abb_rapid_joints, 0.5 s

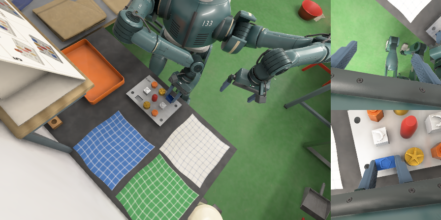R joints 109 -3 -108 109 -100 88 136, 380 34 50, 46 -21 -86, -42 -91 0, 35. L joints 150 58 -123 114 -56 97 -131, 356 270 237, 0 0 -100, 0 -100 0, 110. Torso joints 254. Base. Camera 769 13 800, -39 2 -92, -33 93 16
T_ROB_R: MoveAbsJ [108.9,-2.8,-107.8,109.1,-99.6,87.8,136.1], vmax, fine, tool0;
T_ROB_R: g_MoveTo 34.9;
T_ROB_L: MoveAbsJ [149.6,58.0,-123.1,114.0,-56.0,96.9,-130.9], vmax, fine, tool0;
T_ROB_L: g_MoveTo 110.0;
Set_torso [254.3];
Set_base [0.0,0.0,0.0];

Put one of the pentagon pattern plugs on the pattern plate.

T_ROB_R: MoveAbsJ [107.7,-3.2,-109.1,108.8,-100.8,87.0,136.7], vmax, fine, tool0;
T_ROB_R: g_MoveTo 0.3;
T_ROB_L: MoveAbsJ [149.6,58.0,-123.1,113.9,-56.0,96.9,-130.9], vmax, fine, tool0;
Set_base [-0.1,0.0,0.0];
